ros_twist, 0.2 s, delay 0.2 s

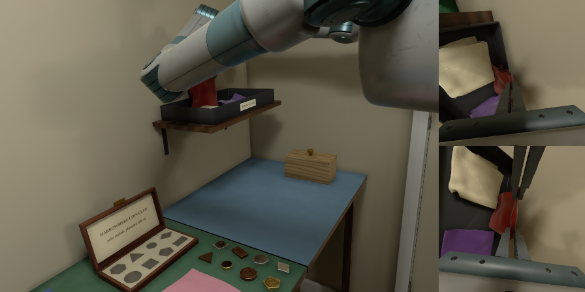R 902 5 488, 49 42 -77, 71 33 63, 11. L 857 100 489, 69 -10 -72, 71 33 63, 5. Base. Camera -258 605 589, 85 -44 -30, -48 -87 -8

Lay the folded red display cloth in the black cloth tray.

right_twist: {linear: {x: -0.052, y: -0.026, z: -0.024}, angular: {x: -0.04, y: 0.10, z: -0.01}}
right_gripper: {position: 0.007}
left_twist: {linear: {x: -0.054, y: -0.026, z: -0.026}, angular: {x: -0.03, y: 0.06, z: 0.00}}
left_gripper: {position: 0.000}
cmd_vel: {linear: {x: 0.000, y: 0.000}, angular: {z: 0.00}}
